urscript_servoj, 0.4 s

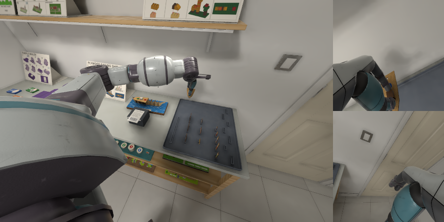R joints 109 56 -51 119 -108 102 -127, 648 -246 496, 0 0 -100, 100 0 0, 119, tips 21 -14 152, 30 130 154, 6 130 155. L joints 84 66 -62 108 42 -82 75, 746 436 189, 4 1 -100, -83 -56 -4, 8, tips 21 -38 153, 24 -75 155, 9 -56 79. Torso joints 474. Base. Head 48 44. Camera 175 61 639, 49 53 -69, 74 -68 0
servoj([1.8983, 0.9791, -0.8845, 2.0738, -1.8874, 1.7875, -2.2177]) # right
rq_move(0) # right
set_thumb([0.021, -0.014, 0.152]) # right
set_index([0.030, 0.130, 0.154]) # right
set_middle([0.006, 0.130, 0.155]) # right
servoj([1.4649, 1.1495, -1.0818, 1.8854, 0.7278, -1.4347, 1.3026]) # left
rq_move(239) # left
set_thumb([0.021, -0.038, 0.153]) # left
set_index([0.024, -0.075, 0.155]) # left
set_middle([0.009, -0.056, 0.079]) # left
set_torso([0.474])
set_base([0.000, 0.000, 0.0000])
set_head([0.8294, 0.7673])

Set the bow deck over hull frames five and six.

servoj([1.4438, 1.1799, -1.0609, 1.9095, 0.7091, -1.6410, 1.5470]) # left
rq_move(255) # left
set_thumb([0.022, -0.044, 0.152]) # left
set_index([0.024, -0.069, 0.153]) # left
set_base([0.000, 0.000, -0.0003])
